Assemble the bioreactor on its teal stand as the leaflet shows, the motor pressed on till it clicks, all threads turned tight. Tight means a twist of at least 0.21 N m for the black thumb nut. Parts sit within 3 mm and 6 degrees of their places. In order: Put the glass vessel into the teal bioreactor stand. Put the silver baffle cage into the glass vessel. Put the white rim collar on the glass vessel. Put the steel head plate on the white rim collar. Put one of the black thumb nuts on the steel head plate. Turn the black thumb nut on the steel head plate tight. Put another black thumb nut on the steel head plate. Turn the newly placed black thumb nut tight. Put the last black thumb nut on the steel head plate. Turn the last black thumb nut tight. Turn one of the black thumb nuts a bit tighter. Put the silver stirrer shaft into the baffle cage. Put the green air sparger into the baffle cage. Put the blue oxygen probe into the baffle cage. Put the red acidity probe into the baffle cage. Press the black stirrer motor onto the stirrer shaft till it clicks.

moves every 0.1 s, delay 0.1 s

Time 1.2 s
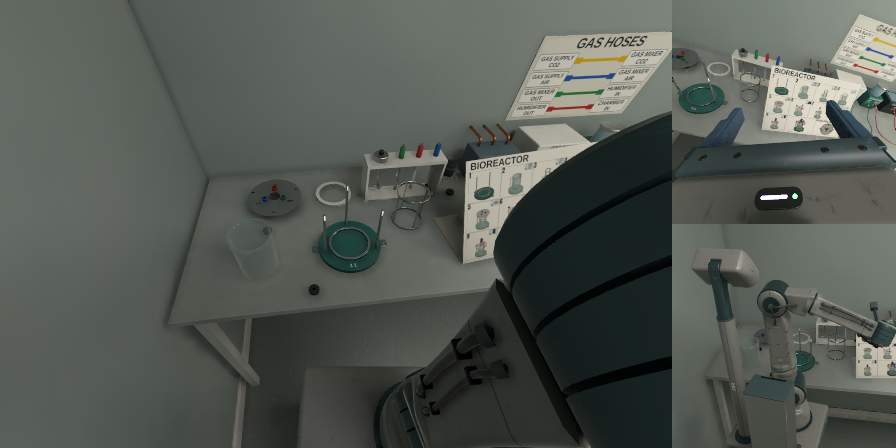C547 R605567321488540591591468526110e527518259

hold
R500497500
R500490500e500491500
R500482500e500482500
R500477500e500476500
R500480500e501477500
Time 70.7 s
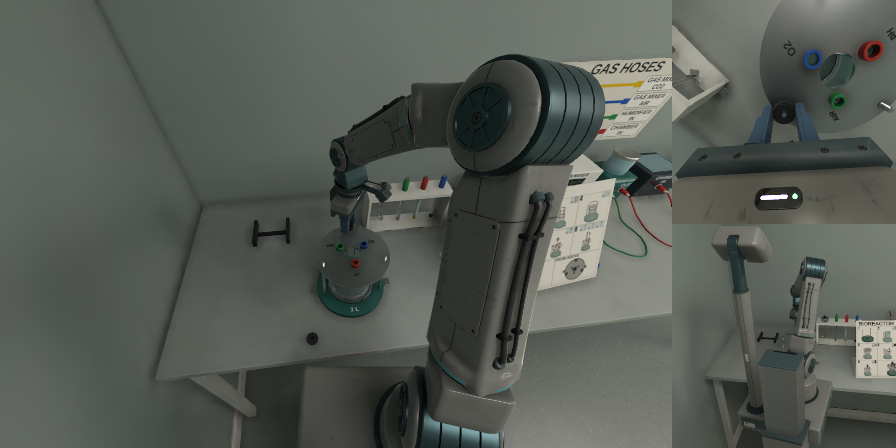C547 R504639372500600499441499419029e538529309

R500498501502558500500
R500498501502558500500
R500498501501558500500
R500498501501558500500
R501497502501558500500
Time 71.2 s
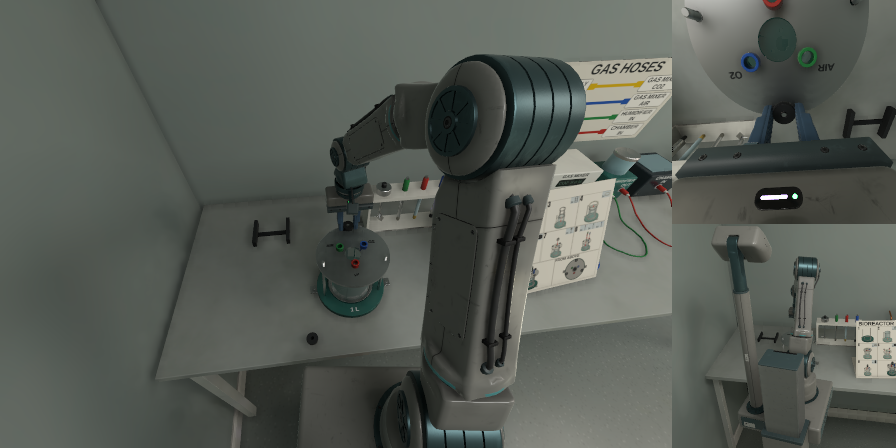C547 R504639372500600499400500506029e531528307

R501497502501558500500e493498496
R501497501501558500500
R501497501501558500500
R501497501501558500500
R501497501501559500500
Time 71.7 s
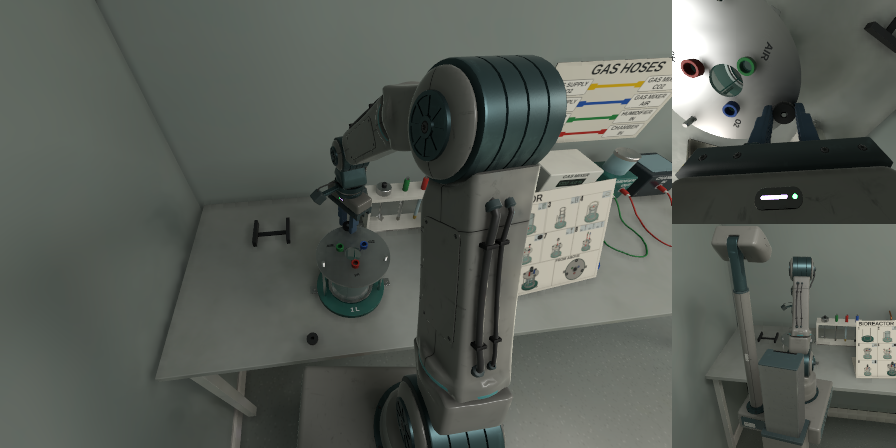C547 R504639372500600499442501582029e528528305

R501497501501559500500
R501497501501558500500
R501497501501558500500
R501497501501558499500
R501497500501558499500
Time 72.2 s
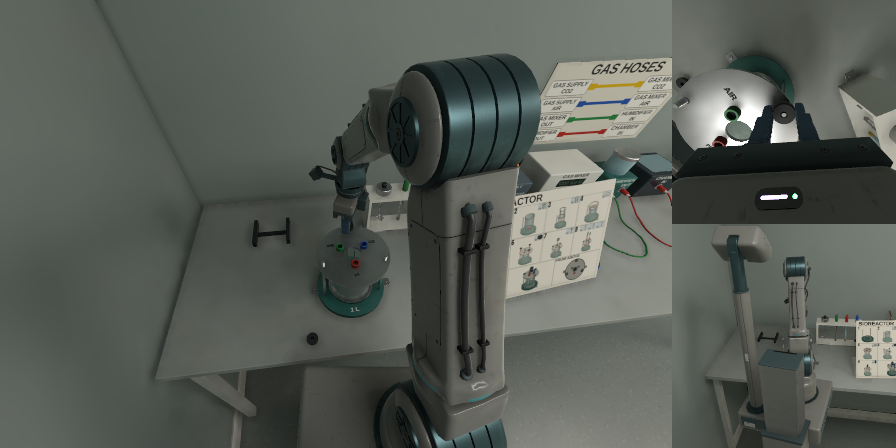C547 R504640373499600499547501588029e521528304

R501497500501556499500
R501497500501545500500
R501497500501531500500
R501497500501516499500
hold
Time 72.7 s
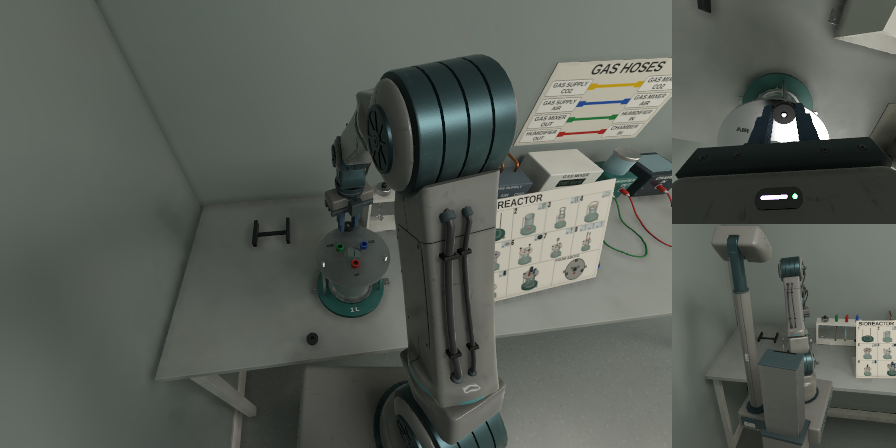C547 R504640373500600500591500541029e518528302

hold
hold
R501497500500500500513
hold
hold
hold
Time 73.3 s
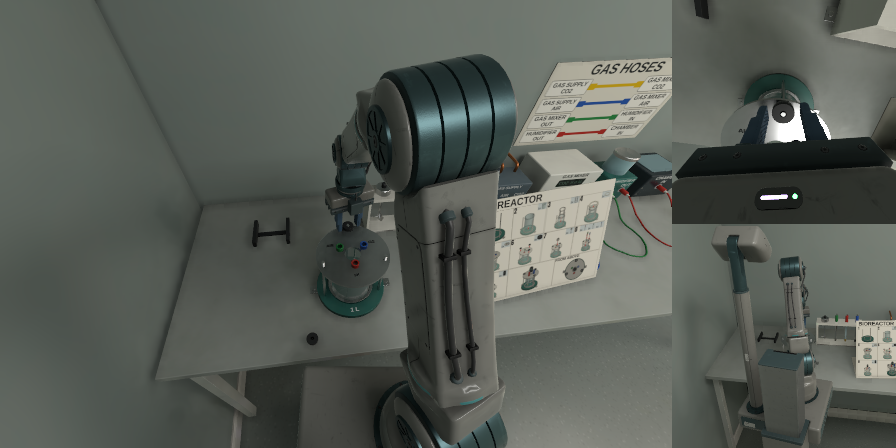C547 R504639373500600500592500538042e518528302

R500501499500488499500
R500500499500466499500
R500500500500449500500
R500500500500443500500
R501500500500442500500
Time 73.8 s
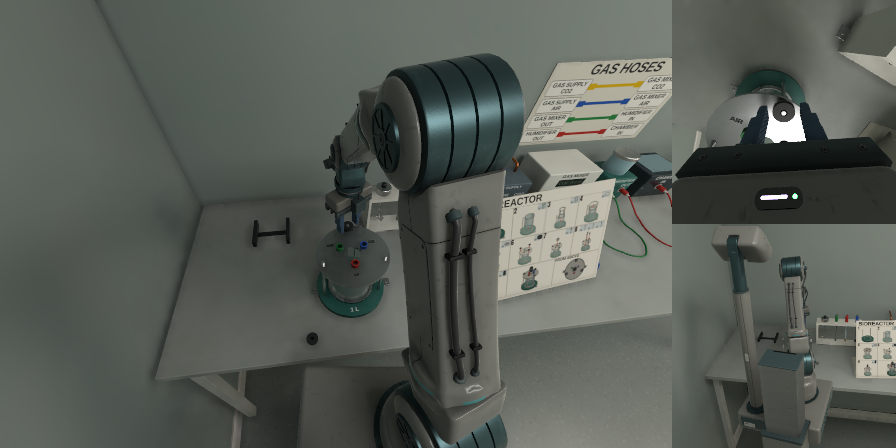C547 R504639373500600500564500577042e521528303

R500500500500442500500
R500500500500442499500e514500504
R500500500500442499500
R501500500499442499500
R501500500499442500500
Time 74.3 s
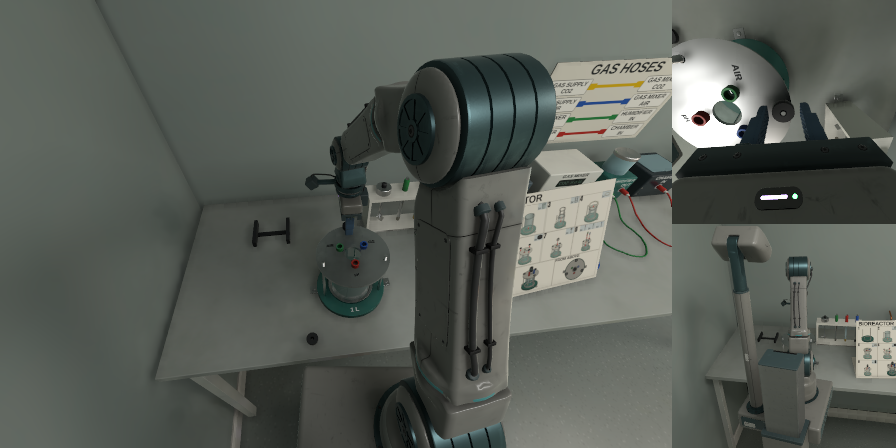C547 R504639373500600501469499595042e526527304

R500501500499442500500
R500500500500442500500
R500500499500442499500
R500500500500442499500
R500500500499442499500
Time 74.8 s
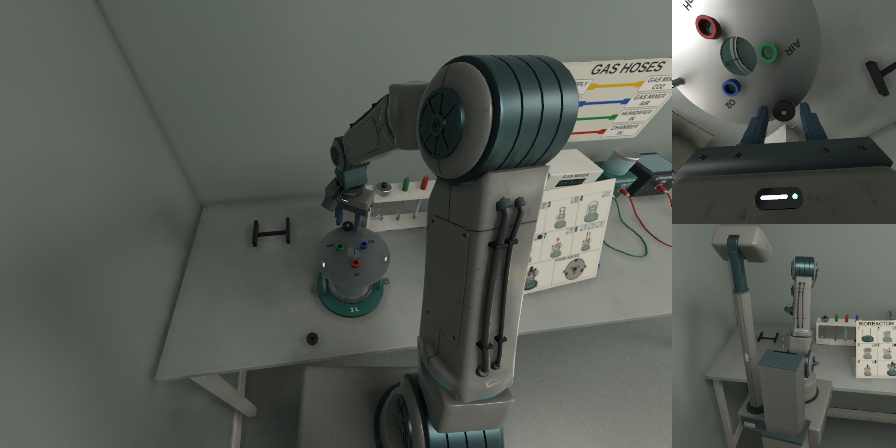C547 R504639373500600500403500525042e531528306

R500500500499442500500
R500500500499442500500
R501500500499441499500
R500500500499441499500e515504506
R500500500500442500500
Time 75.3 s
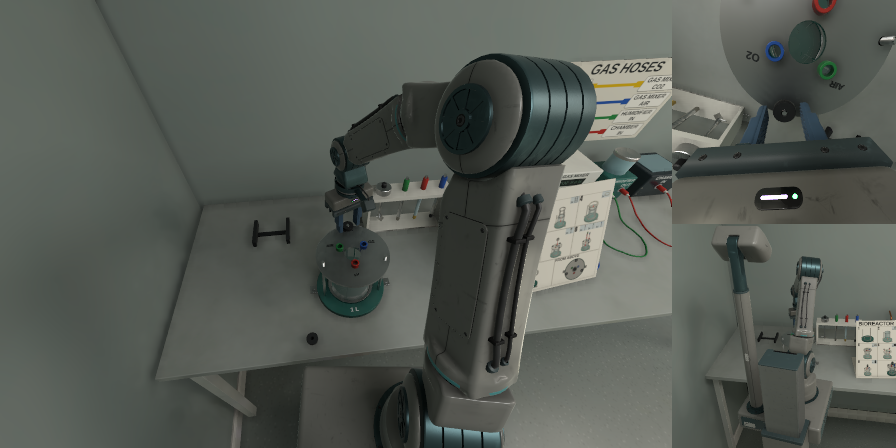C547 R504639373500600500427500432042e537529309

R500500500500442500500
R500501500499442500500
R500501500499442499500
R501500500499442499500
R500500499500442500500
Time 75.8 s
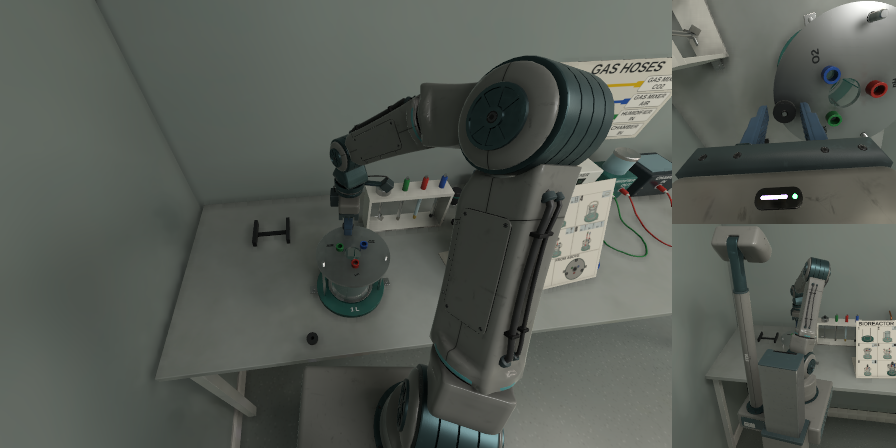C547 R504639373500600500518500402042e545531311

R499500500499442500500e520508508
R500501500499442500500
R501501500499442500500
R500501500499442500500
R500500500500442499500
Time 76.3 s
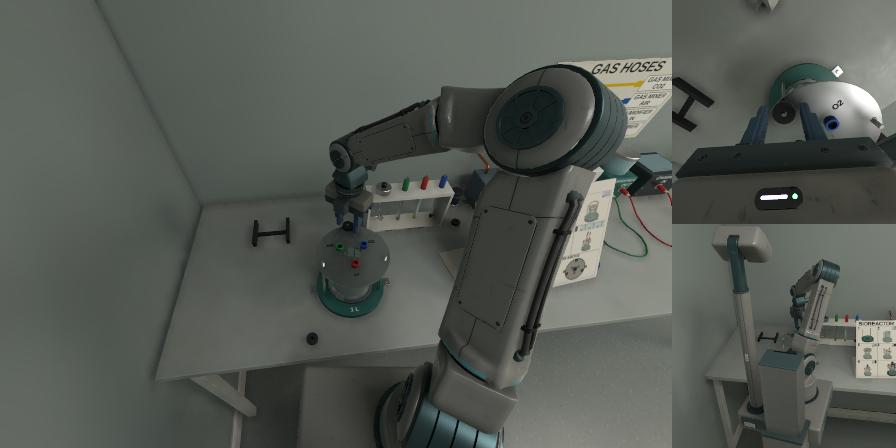C547 R504639373500600500593500462042e554536316

R500500500500442500500
R500500499499442500500e524516512
R500500500499449500500
R500501501499462500500
R499501500500477500500
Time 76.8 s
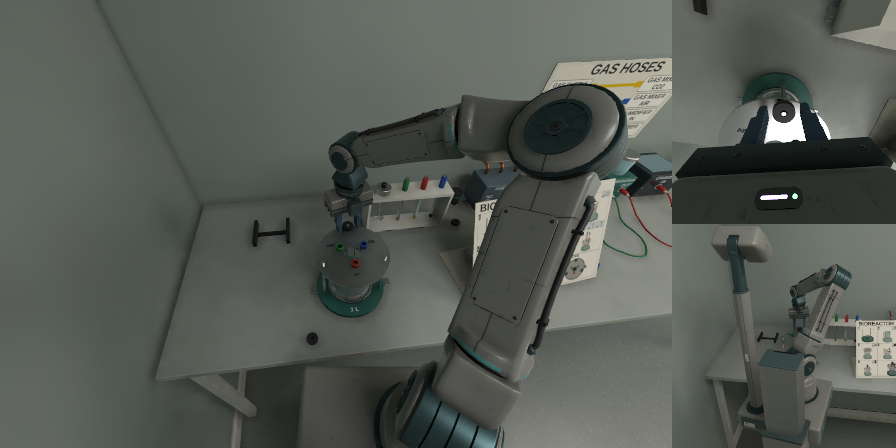C547 R504639373500600500585500553042e564543321

R499500500500490500500
hold
R501500500
R500500499500500500480
hold
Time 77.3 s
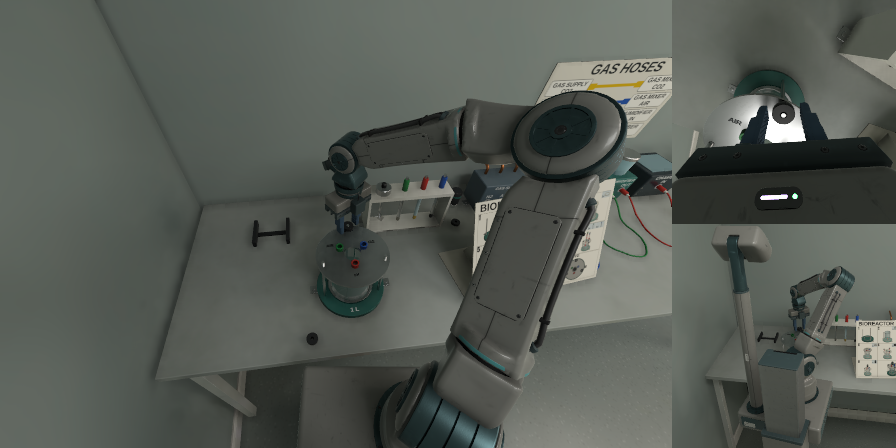C547 R504639373500600500577500564042e565543321

R500500500
hold
R501500500500513500500
R501500500500534500492
R501500500501551500500
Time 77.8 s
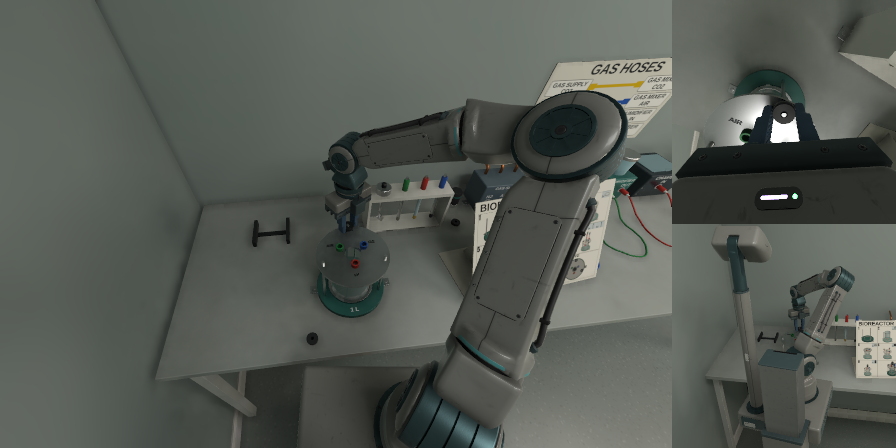C547 R504639373500600500583500556029e563542320

R501500500501557500500
R501499500501558500500
R501499500501559500500
R500499500501559500500
R500499500501558500500
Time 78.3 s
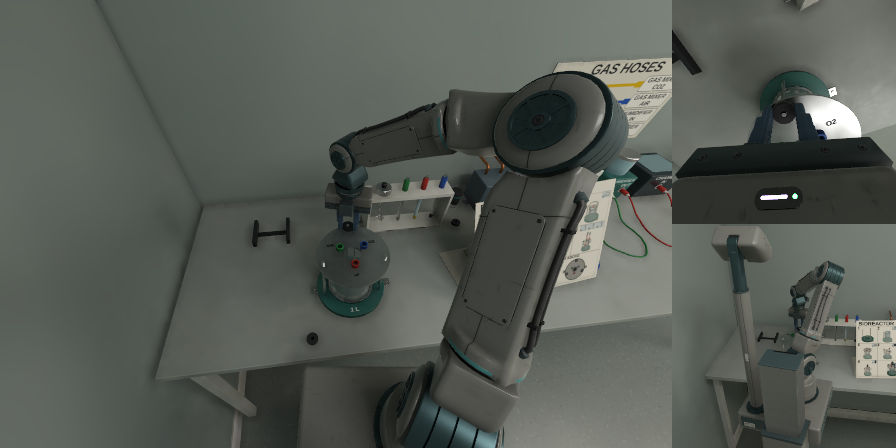C547 R504639373500600500592500462029e552535315

R500499500501558500500
R500498500501558500500
R501498500501558500500
R501498501501558500500
R501498501502558500500
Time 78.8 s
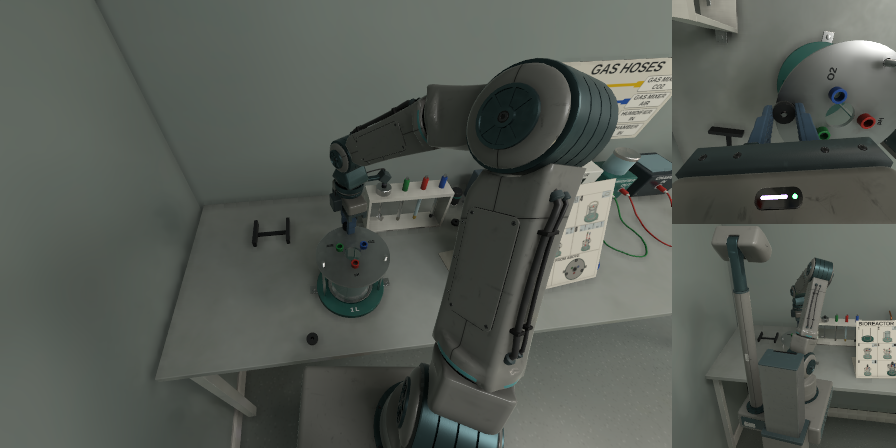C547 R504639373500600499518499402029e543531311

R500498501502558500500
R500498501502558500500
R500498501501558500500
R500498501501558500500
R500497501502558500500
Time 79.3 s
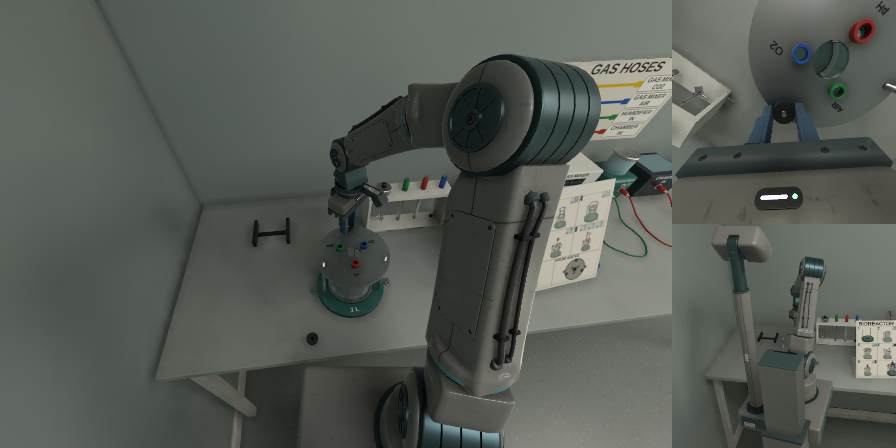C547 R504640373500600499427499432029e536529309

R501497501502559500500
R501497501501559500500
R501497501501558500500
R501497501501558500500
R501497501501558500500e492499496
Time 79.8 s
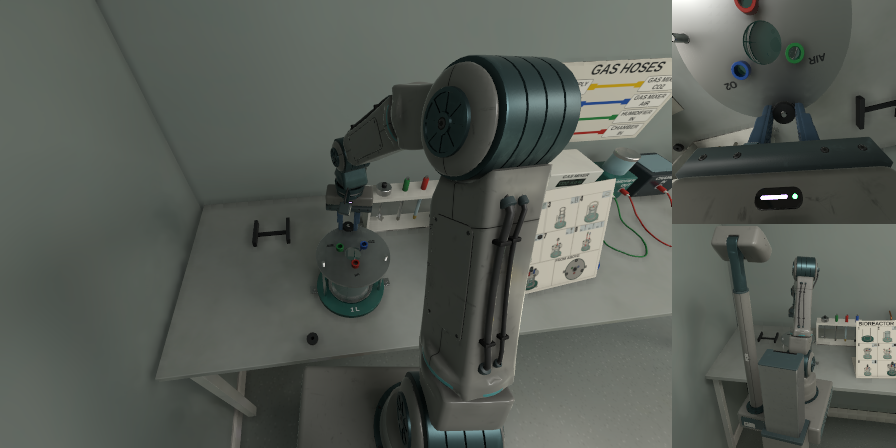C547 R504640372500600499403500525029e530528306

R501497501501558500500
R501497501501558500500
R501497501501558500500
R501497501501558500500
R501497501501558500500
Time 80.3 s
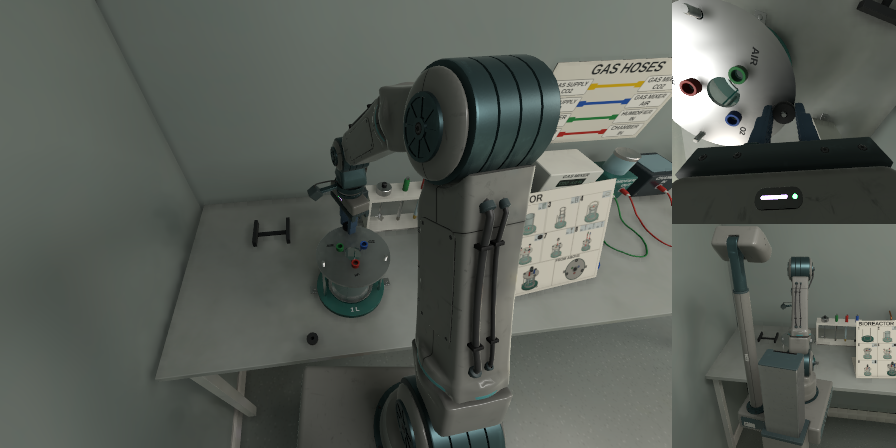C547 R504640373500600499460501592029e526528305

R501497501501559500500
R501497501501559500500
R501497501501558500500
R501497500501558500500
R501496500501551500500
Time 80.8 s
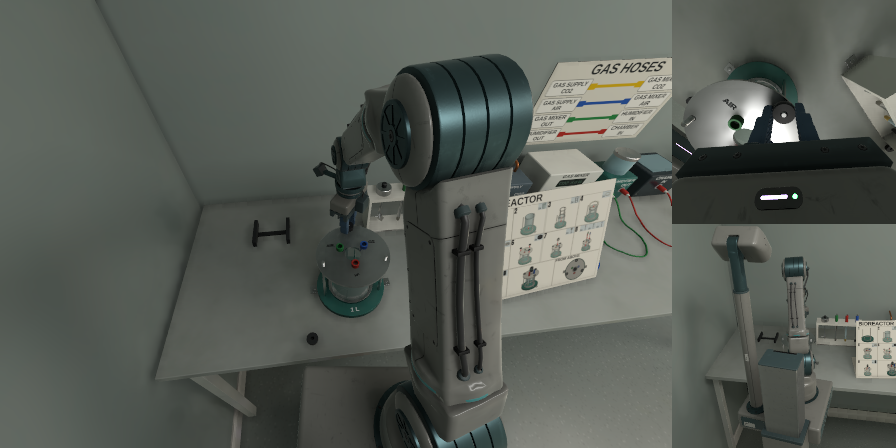C547 R504640373500600499564501577029e520528303

R501496500501538499500
R501496500501523499500
hold
hold
hold
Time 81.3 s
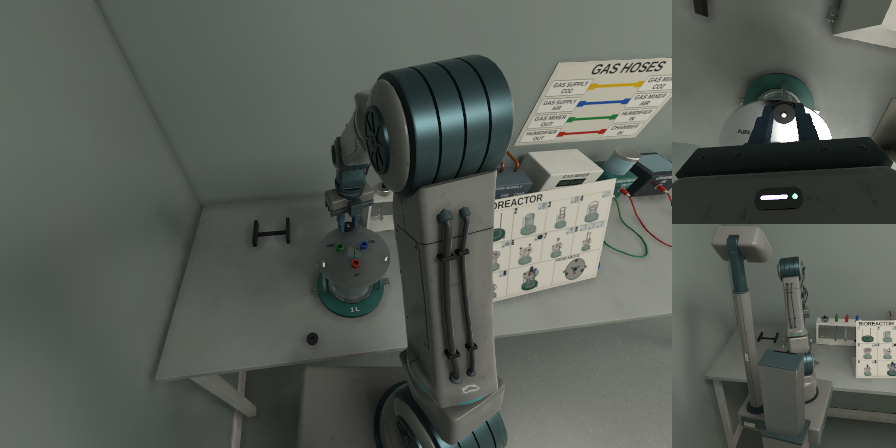C547 R504640373500600500592500539029e517528302

R501496500500500500512
hold
hold
hold
R499502500500488499500
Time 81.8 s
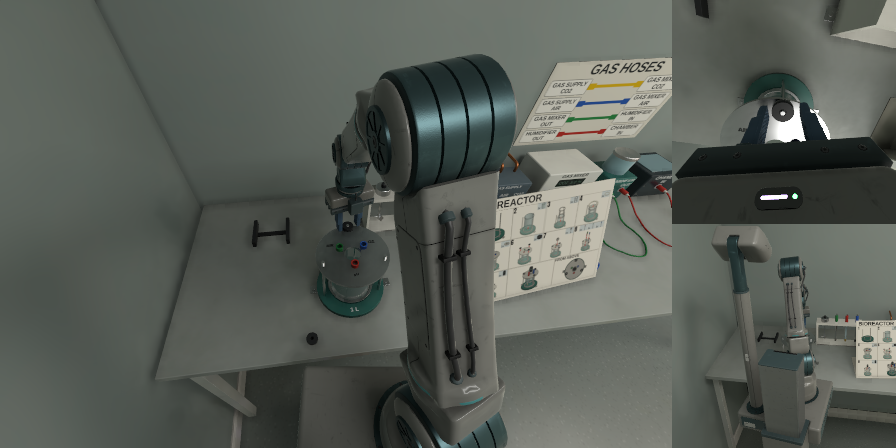C547 R504639373500600500592500539041e518528302

R500501500500466499500
R500500500500447500500
R501500500500440500500
R501500499500439500500
R500500499500440500500e514500504
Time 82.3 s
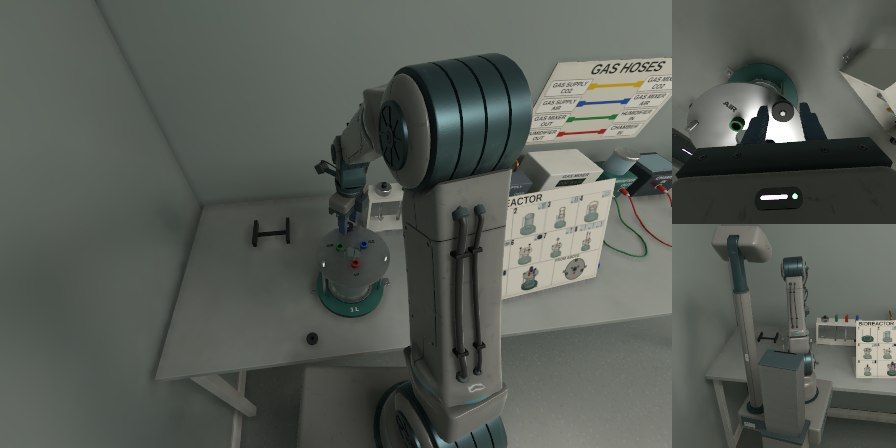C547 R504639373500600500545500589041e520528303

R500500500500440500500
R501500500500440499500
R500500500499439499500
R499500500499439499500
R500501500499440500500
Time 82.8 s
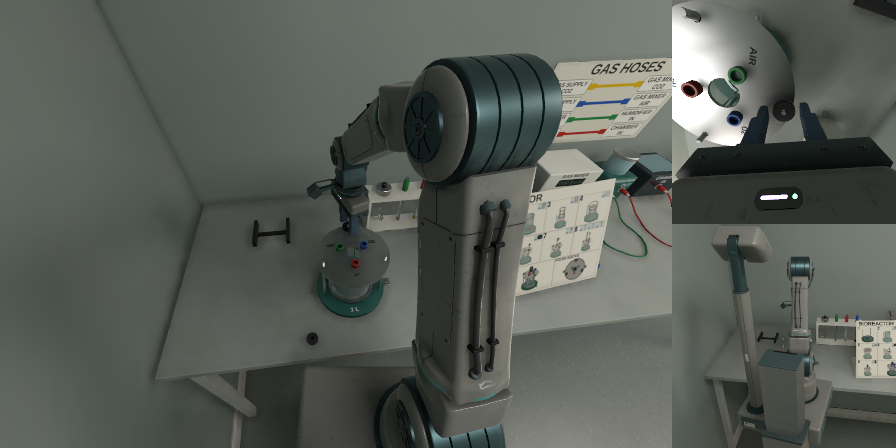C547 R504639373500600500445500584041e526527305

R501500500500440500500
R500500500500440500500
R500500500500439499500
R500500500499439499500e514502505
R500500500499439499500
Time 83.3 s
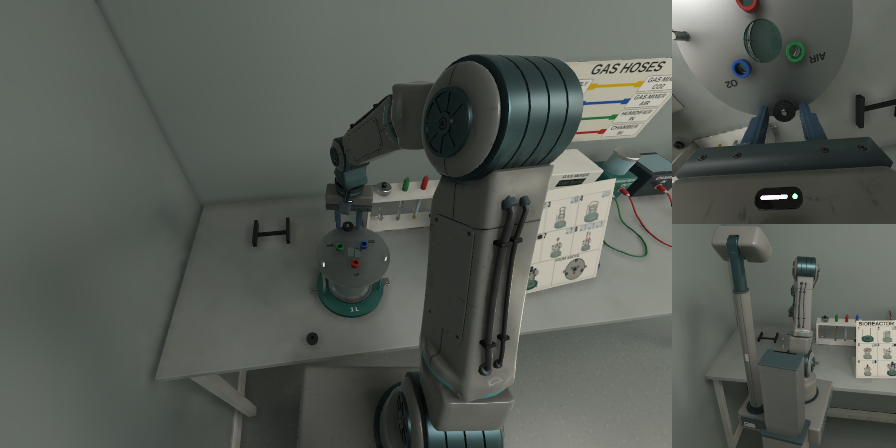C547 R504639373500600500400500495041e531528306

R501500500499440500500
R500501500499440500500
R500500500499440500500
R500500500500439499500
R500500500500439499500e517504506
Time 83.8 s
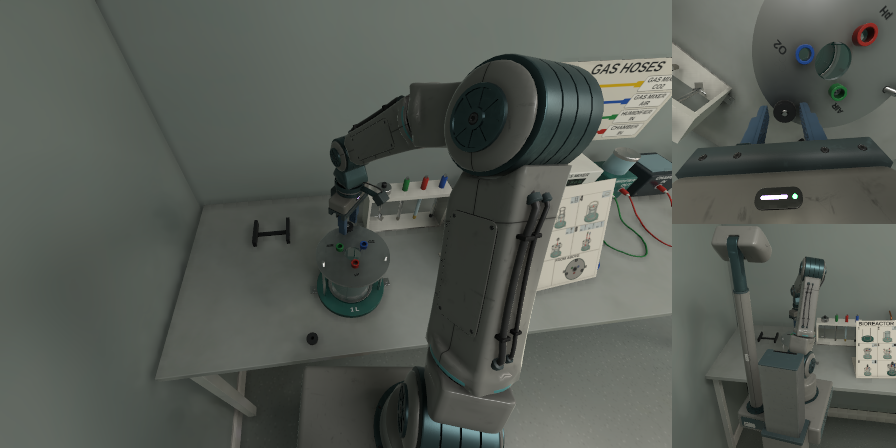C547 R504639373500600499454499411041e538529309

R500501499499440500500
R501501500499440500500
R500500500499440500500
R499500500500439499500
R500500500499439499500
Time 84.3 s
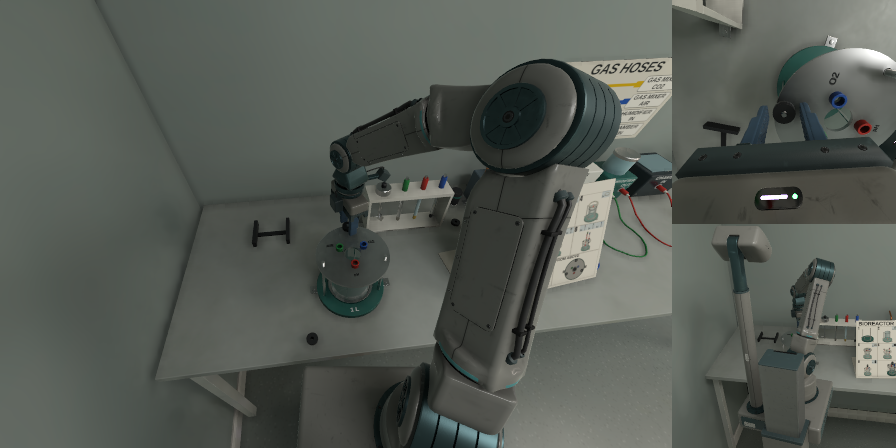C547 R504639373500600500562500422041e548533313

R501501500499440500500
R500500500499440500500
R500500500499446500500e522513509
R499500500499456500500
R500501500500471500500
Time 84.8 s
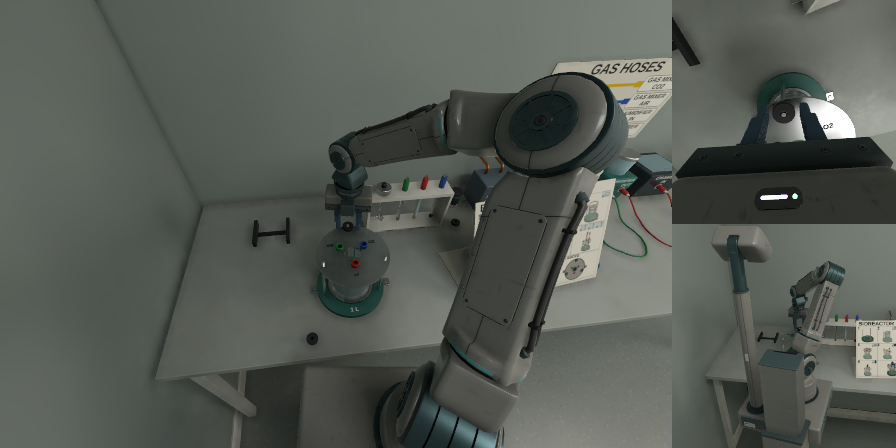C547 R504639373500600500600500505041e558538318

R500500500500486500500
hold
R500500500
R500500500500501500481
hold
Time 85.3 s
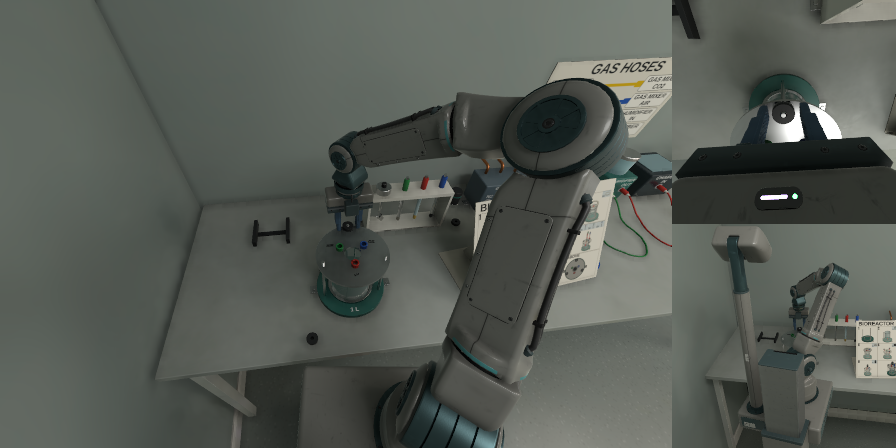C547 R504639373500600500598500517041e559539318

hold
hold
R501500500500512500500
R501500500501535500492
R501500500501553500500
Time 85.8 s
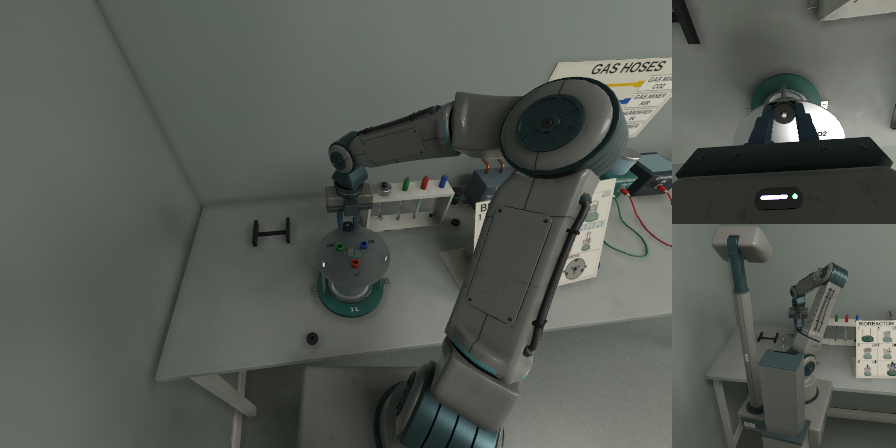C547 R504639373500600500600500507028e559538318

R501500500501560500500
R500499500501560500500
R500499500501560500500
R500499500501561500500
R500499500501561501500
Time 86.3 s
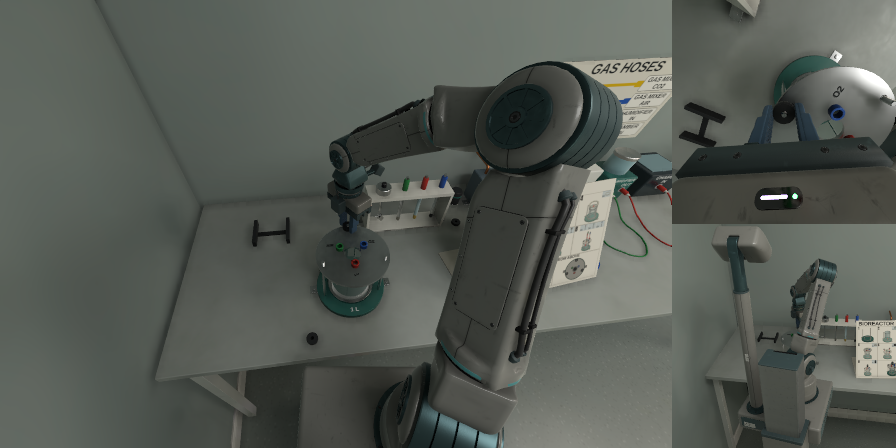C547 R504639373500600499549499413028e547532313

R500499500502560500500
R500499500502560500500
R500498501502561500500
R500498501501561500500
R500498501501560500500
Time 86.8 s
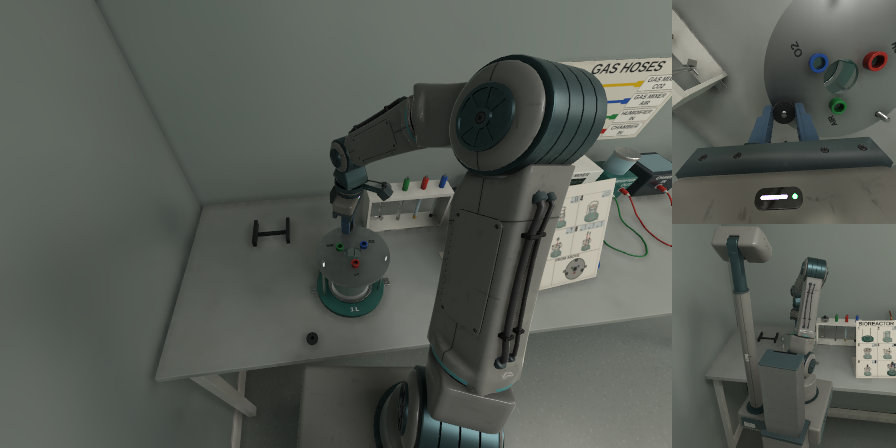C547 R504639373500600499449499414028e538529309

R500498501502560500500
R500498501502560500500
R500498501502561500500
R500498501501561500500
R501498501501560500500
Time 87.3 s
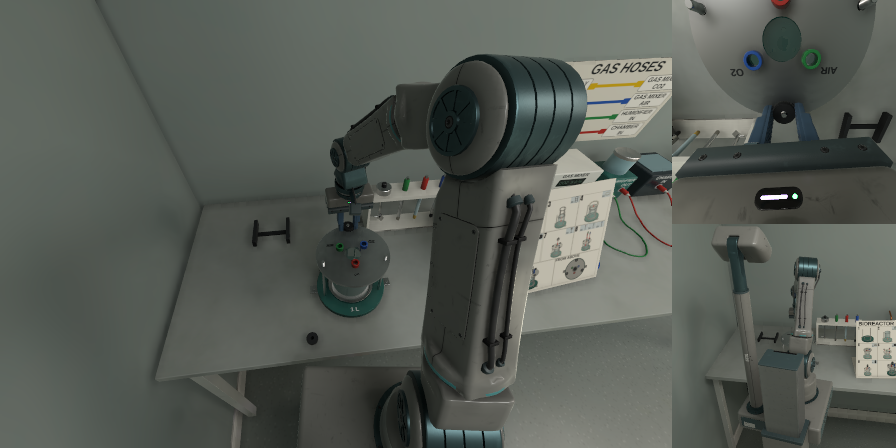C547 R504640372500600500400500490028e533528307

R501498501501560500500
R501497501501560500500
R501497501501561500500
R501497501501561500500
R501497501501561500500
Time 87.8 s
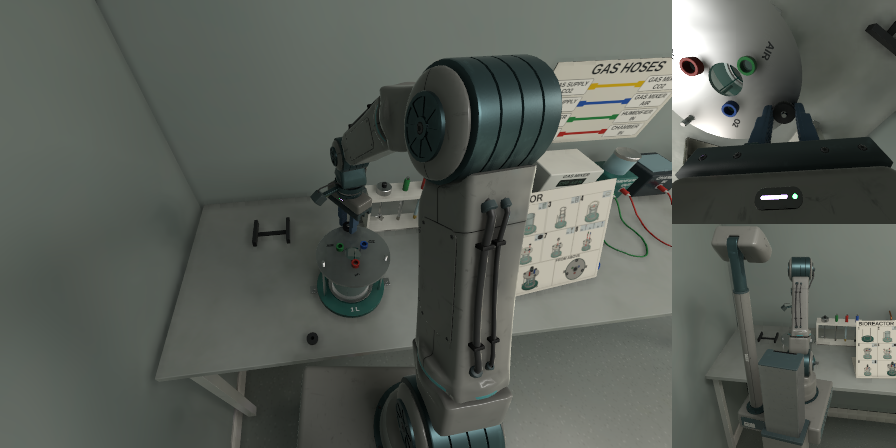C547 R504640372500600499450501587028e526528305

R501497501501560500500
R501497501501553500500
R501497501501540500500e497498497
R501497501501524500500
hold
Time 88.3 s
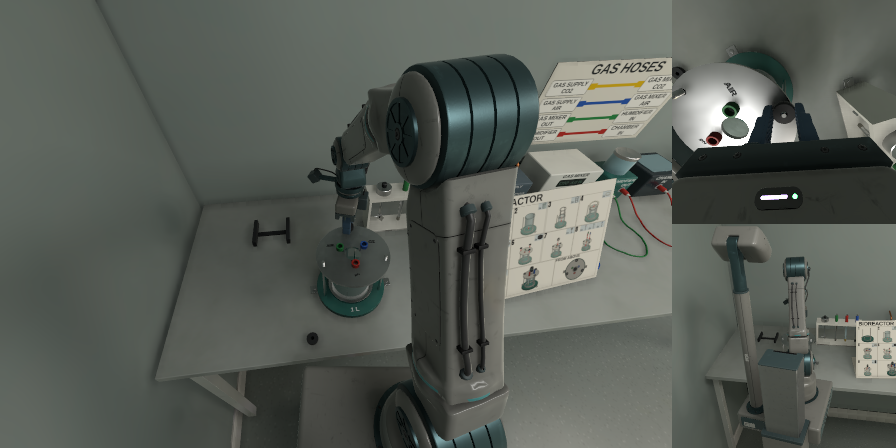C547 R504640373500600499526501597028e523528304

R501497500501503500500
hold
hold
R501497500501499499514
hold
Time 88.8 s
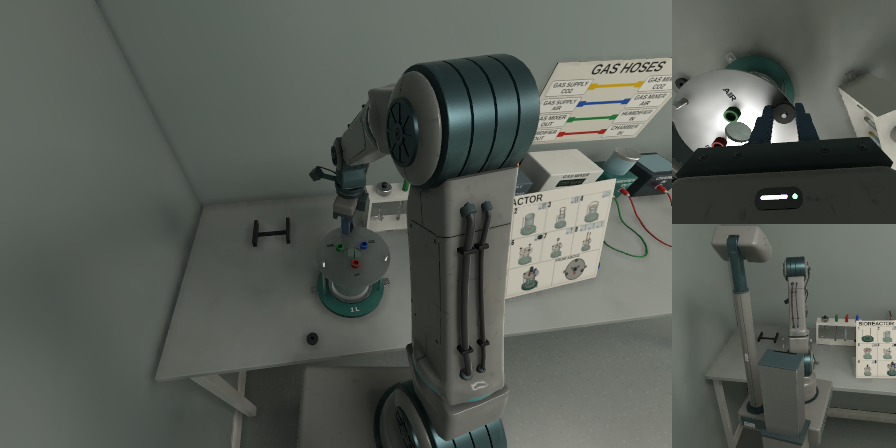C547 R504640373500600499529501596031e522528304

hold
hold
R500499500
R500488500
R501475499
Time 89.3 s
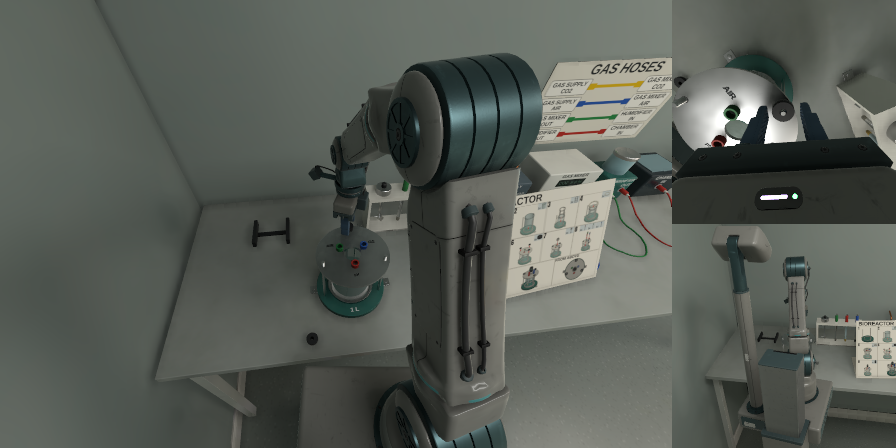C547 R504638373500600500528500596042e523527303

R502461492
R504454483
R508457466
R512466452
R513473447
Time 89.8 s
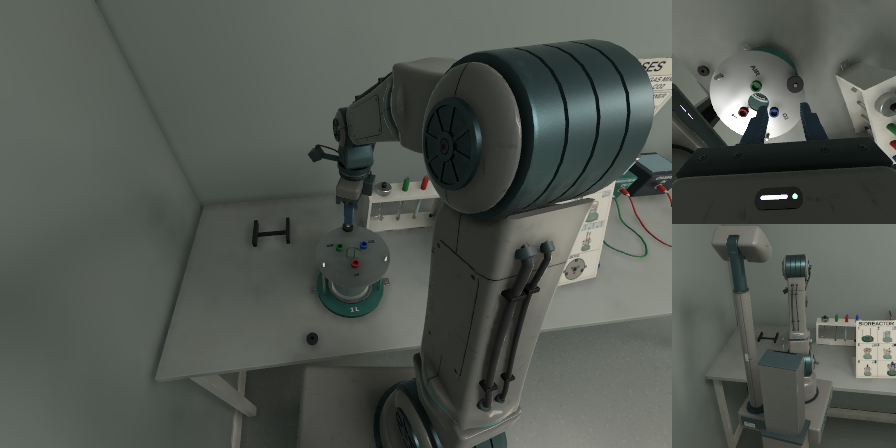C547 R507618361500600501528499596042e529520284

R512476450
R509482461
R507487472
R503493486
hold
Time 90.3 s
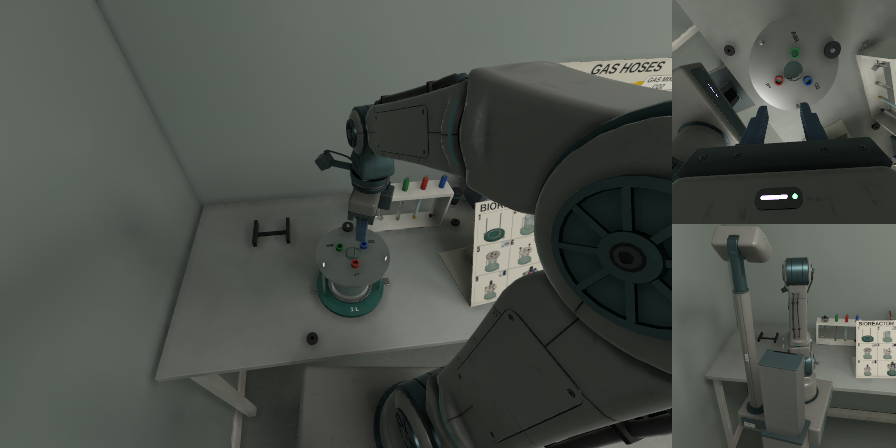C547 R511609344500600501528499596042e536517265

hold
hold
hold
B500500501
B500500506
B500500512
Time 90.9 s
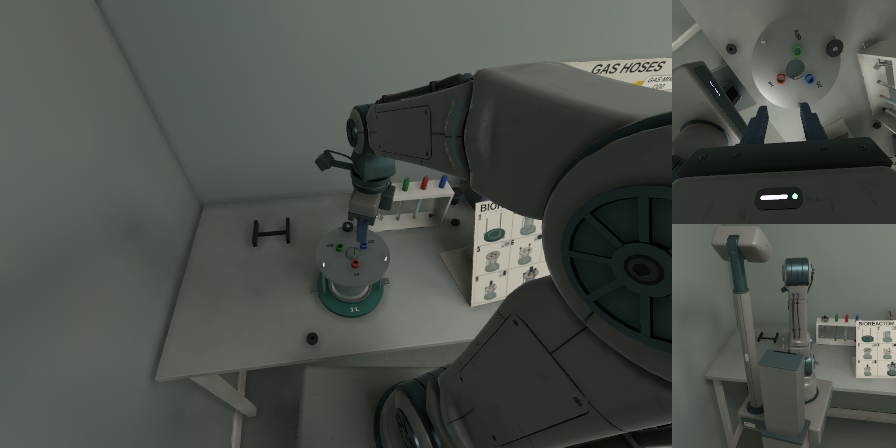C547 R511609344501600500528500596042e536517265

B500500521
B500500527
B500500534
B500500540
B500500546
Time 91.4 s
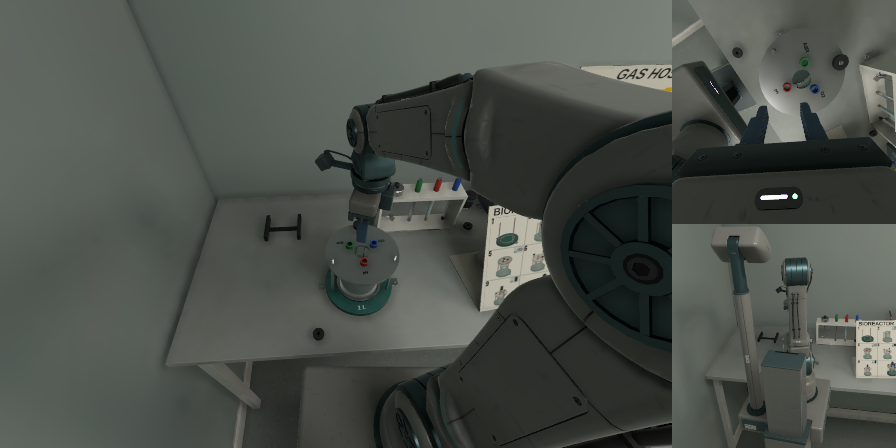C547 R511609344501600500528500596042e536517265

B500500552
B500500557
B500500563
R499500499 B500500567
B500500572
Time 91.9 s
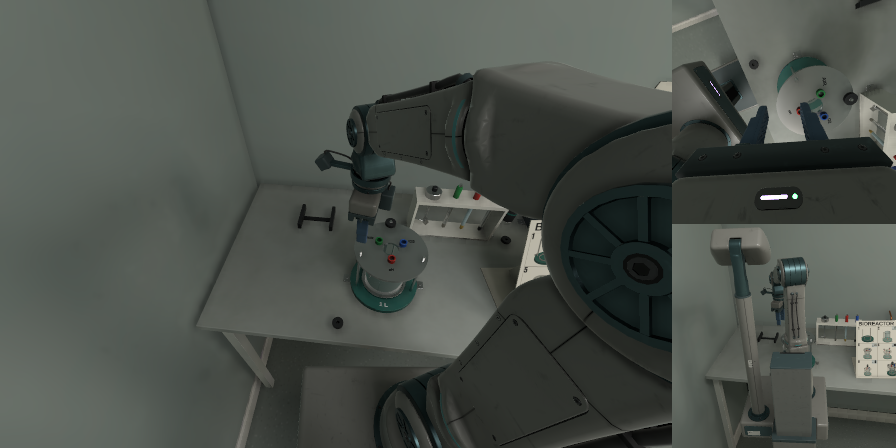C547 R511609344501600500528500596042e535517265

B500500577
B500500581
B500500584
B500500587
B500500590
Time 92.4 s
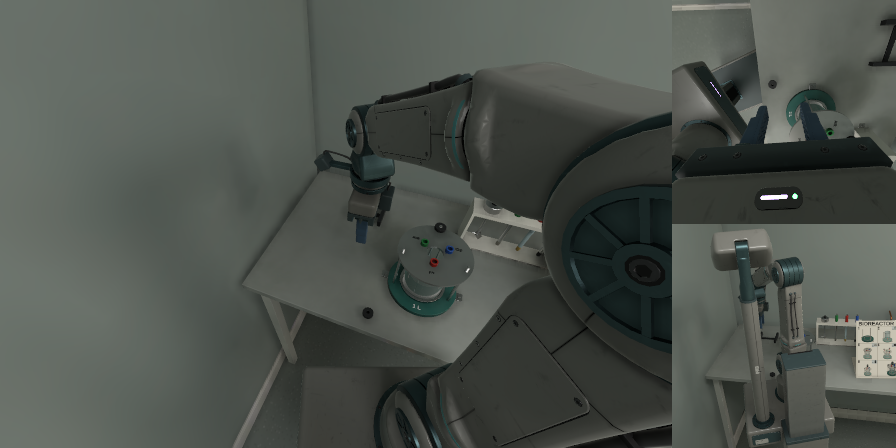C547 R511610344501600500528500596042e535517265

R500500500 B500500592
B500500593
B500500594
B500500594
B500500594
